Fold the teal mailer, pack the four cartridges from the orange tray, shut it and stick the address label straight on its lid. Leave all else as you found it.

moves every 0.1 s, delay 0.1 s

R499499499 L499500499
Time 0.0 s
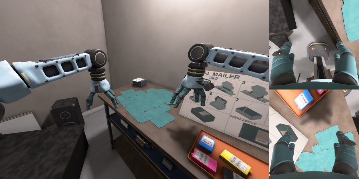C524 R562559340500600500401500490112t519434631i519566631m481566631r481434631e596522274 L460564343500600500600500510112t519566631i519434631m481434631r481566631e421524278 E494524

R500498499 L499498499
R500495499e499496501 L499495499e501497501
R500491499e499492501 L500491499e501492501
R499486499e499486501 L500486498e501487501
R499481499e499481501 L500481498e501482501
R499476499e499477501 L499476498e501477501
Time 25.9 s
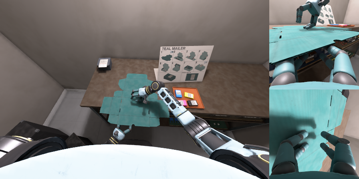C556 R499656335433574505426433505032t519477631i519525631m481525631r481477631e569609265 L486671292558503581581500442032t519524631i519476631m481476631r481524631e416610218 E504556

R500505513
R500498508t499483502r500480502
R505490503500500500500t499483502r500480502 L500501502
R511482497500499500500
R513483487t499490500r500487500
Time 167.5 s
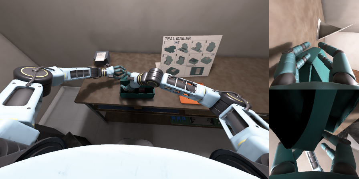C557 R484612336433563539491546412044t518469631i519529631m481527631r481473631e590582282 L478626372591531527530405508019t518518631i519482631m481482631r481518631e408564299 E504556

R497515490499499500500t501515497i500481495m500483496r500518495
R497513489t501518495i500476492m500480493r500520492 L500499499
R497509490491499501500t500514497i500482495m500489497r500511496 L496497502
R498506490482499502500t500509498i500494498m500495498r500499500 L488495504500499499500
R498503490474499503500t500507499i500503501m500499500r500491504 L472491500501493495500
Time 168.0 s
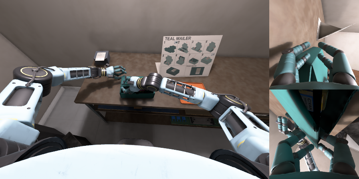C557 R483616333433564538492544410031t518471630i519518629m481518629r481493625e590584280 L478626372591531527530405508019t518518631i519482631m481481631r481518631e408563298 E504556

R498502490471499503500t501506500i500506502m500501500r500489505 L455489493503485490500m500501500
R498503491472500503500t501506500i500504501m500501500r500490503 L443488487504478487500
R497504492475500503500i500498500m500501500r500493502 L437488485505473486500
R498506493477500503500i500495499 L436489489505468487500
R499507493479500502500i500497500m500503501r500495501 L437491496504465489500
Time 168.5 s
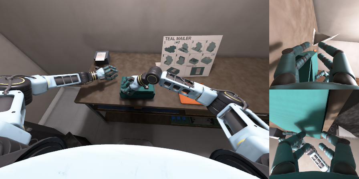C557 R483618329431571515491512401037t518472631i519525631m481521630r481480630e588582283 L460622370586518549515402510019t518518631i519482631m481482631r481518631e395564288 E504556

R500508495482500502500t500501500i500503500m500506501r500493501 L440493507505462491500
R501507497486500501500 L444496518505460494500
R500507498490500501500 L450501529505459497500
R500506498493500501500 L455506539505459499500
Rt501502500 L464512546505460500500e523531513
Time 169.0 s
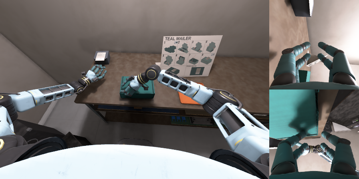C557 R483620328429571500491491401039t518472631i519527631m481526631r481474631e585583284 L437620377552506585500400506019t518518631i519482631m481482631r481518631e384570273 E504556

L472516551505460501500
R500503498 L482517550504462502500
L489516544503465502500
L495511530501474502500
hold
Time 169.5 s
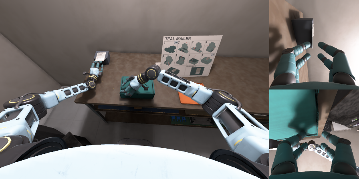C557 R483621329429570500490490401038t518473631i519527631m481527631r481473631e584584284 L426625396506500600500400500019t518518631i519482631m481482631r481518631e396582280 E504556

Rt502502501
hold
L501500500
hold
hold
